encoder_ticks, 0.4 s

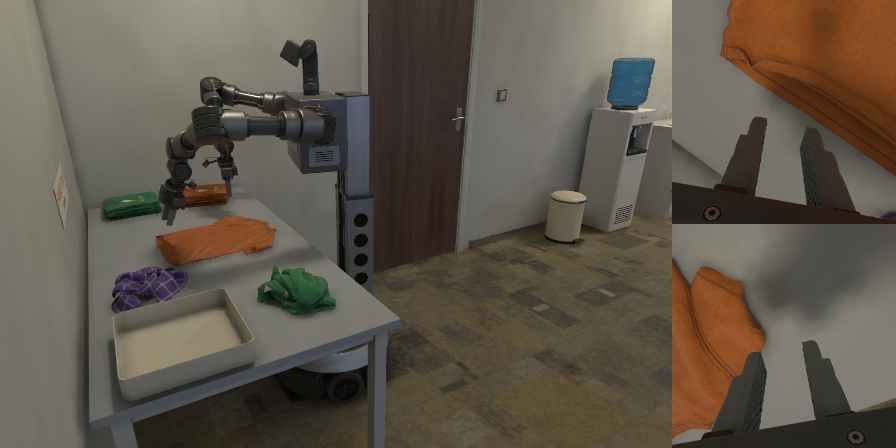R joints 106 17 -123 126 -58 -3 12, 403 -149 893, 0 0 -100, 3 -100 0, 30. L joints 99 20 -118 91 -49 -8 13, 631 129 893, 34 -16 -93, -47 82 -32, 28. Torso joints 729. Base. Camera 391 1783 1454, -22 -91 -36, -97 24 -2
3259,2242,644,3484,1391,2012,2185,30,3170,2272,700,3082,1492,1954,2192,28,729,0,0,2048

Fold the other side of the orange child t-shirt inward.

3213,2216,638,3456,1403,1980,2132,35,3142,2136,669,2950,1453,1962,2148,34,729,0,0,2048
